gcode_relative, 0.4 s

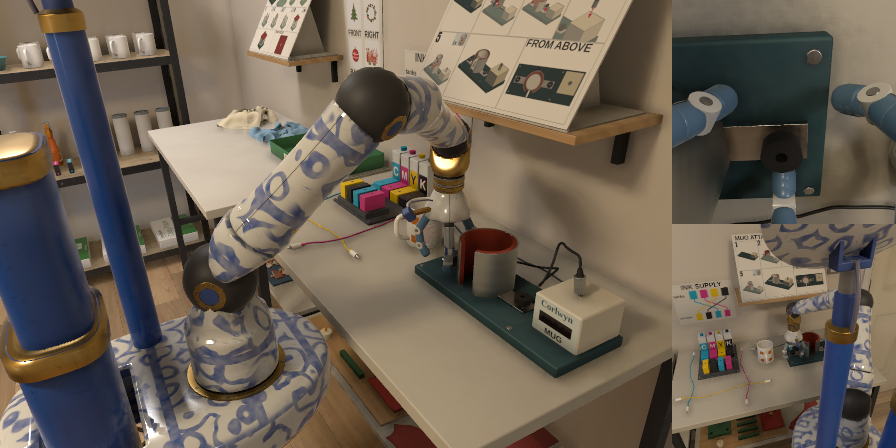R 528 55 42, 0 1 -100, 54 84 1, 69, tips 0 -42 147, 37 21 147, -37 21 147. Base. Camera -66 -675 561, 39 82 -43, 89 -46 -6

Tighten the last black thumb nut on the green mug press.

G91 G1 X5.7 Y-0.2 Z0.0 A0.0 B0.0 C-2.0 S37.9
M100 (thumb) 0.0 12.9 -3.9
M100 (index) -16.3 -8.6 -5.9
M100 (middle) 16.1 -9.1 -6.5
